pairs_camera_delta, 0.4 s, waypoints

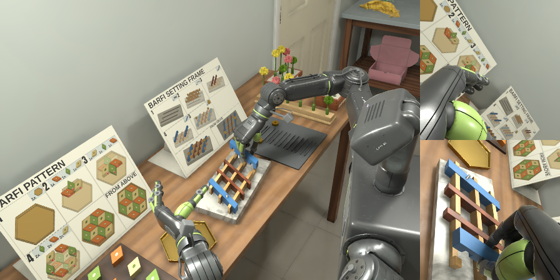R 128 50 1333, 3 77 63, -84 36 -40, 6, tips 15 32 124, 15 60 126, 7 45 62, -10 42 56, -22 42 51. L -70 114 936, 24 -67 71, 95 2 -30, 96, tips 15 12 123, 21 -106 124, 4 -106 125, -13 -107 122, -28 -104 102. Base. Camera 932, -7 -80 -59

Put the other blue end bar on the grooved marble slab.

R: position x=+1 y=+8 z=+6 grip=-6 thumb thumb_x=+1 thumb_y=+13 thumb_z=-4 index index_x=+2 index_y=-14 index_z=-5 middle middle_x=+0 middle_y=+0 middle_z=+1 ring ring_x=+0 ring_y=-1 ring_z=+1 little little_x=+0 little_y=+0 little_z=+0 | L: position x=+0 y=+0 z=+0 | base forward=+0 left=+0 turn_left=+0.0
